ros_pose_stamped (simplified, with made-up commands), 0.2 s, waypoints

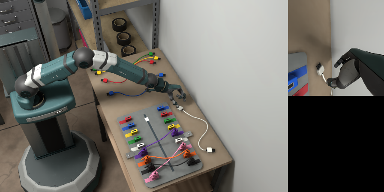R 309 732 57, 59 25 -77, -39 92 0, 24, tips 15 20 124, 15 74 126, 6 44 74. Base. Camera 1272 121 1434, -60 25 -76, 38 92 0
pose: {position: {x: 0.3095, y: 0.7316, z: 0.0571}, orientation: {x: -0.186, y: 0.921, z: 0.069, w: 0.335}}
gripper: {position: 0.0245}
thumb: {thumb_x: 0.0147, thumb_y: 0.0195, thumb_z: 0.1243}
index: {index_x: 0.0154, index_y: 0.0744, index_z: 0.1256}
middle: {middle_x: 0.0062, middle_y: 0.0436, middle_z: 0.0738}
base: {forward: 0.0000, left: 0.0000, turn_left: 0.000}

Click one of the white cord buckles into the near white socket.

pose: {position: {x: 0.3100, y: 0.7308, z: 0.0253}, orientation: {x: -0.187, y: 0.921, z: 0.070, w: 0.334}}
gripper: {position: 0.0244}
thumb: {thumb_x: 0.0149, thumb_y: 0.0196, thumb_z: 0.1244}
index: {index_x: 0.0151, index_y: 0.0746, index_z: 0.1255}
middle: {middle_x: 0.0062, middle_y: 0.0439, middle_z: 0.0738}
base: {forward: 0.0000, left: 0.0000, turn_left: 0.001}
